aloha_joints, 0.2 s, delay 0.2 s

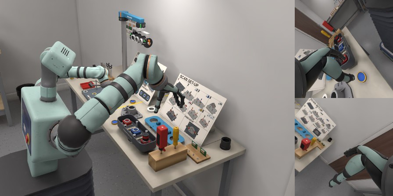R joints 46 132 -8 100 152 -90 42, 390 -403 1264, 0 1 -100, 100 0 0, 81, tips 13 -10 103, 18 89 104, 3 90 105. L joints 43 84 -31 112 133 -73 -26, 441 270 937, 3 -1 -100, -21 98 -2, 52, tips 12 -7 104, 18 -71 105, 3 -72 105. Torso joints 210. Base. Camera -110 -1119 1746, 45 77 -46, 87 -50 1
[0.746, 1.461, -0.543, 1.962, 2.316, -1.275, -0.462, 0.64, 0.012, -0.007, 0.104, 0.018, -0.071, 0.105, 0.003, -0.072, 0.105, 0.803, 2.305, -0.141, 1.742, 2.662, -1.573, 0.738, 1.00, 0.013, -0.010, 0.103, 0.018, 0.089, 0.104, 0.003, 0.090, 0.105, 0.210, 0.000, 0.000, 0.000]

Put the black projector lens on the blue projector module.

[0.361, 1.769, -0.397, 1.927, 2.352, -0.883, -0.518, 0.64, 0.012, -0.007, 0.104, 0.018, -0.071, 0.105, 0.003, -0.072, 0.105, 0.798, 2.305, -0.138, 1.741, 2.660, -1.572, 0.738, 1.00, 0.013, -0.010, 0.103, 0.018, 0.089, 0.104, 0.003, 0.090, 0.105, 0.210, 0.000, 0.000, 0.000]
